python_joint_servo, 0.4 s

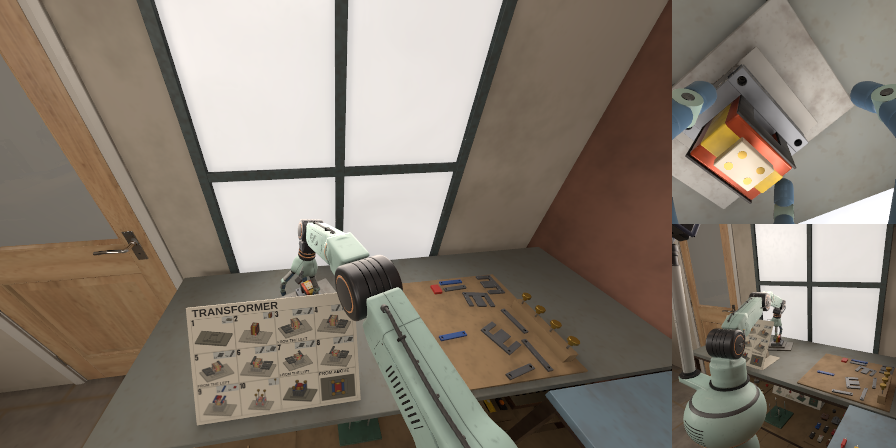R joints -17 65 41 13 73 -33, 640 254 84, -10 22 -97, 70 71 8, 107, tips 0 -62 147, 53 31 147, -54 31 146. Torso joints 321. Base. Camera 57 198 734, 84 -11 -53, -13 -99 0
arm.servo_j([-0.290, 1.137, 0.710, 0.228, 1.273, -0.578])
arm.gripper.move(0.107)
arm.move_thumb(0.000, -0.062, 0.147)
arm.move_index(0.053, 0.031, 0.147)
arm.move_middle(-0.054, 0.031, 0.146)
torso.move(0.321)
base.move(0.000, 0.000, 0.000)

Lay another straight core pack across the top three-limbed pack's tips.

arm.servo_j([-0.290, 1.127, 0.706, 0.228, 1.287, -0.575])
arm.gripper.move(0.108)
arm.move_middle(-0.053, 0.031, 0.146)
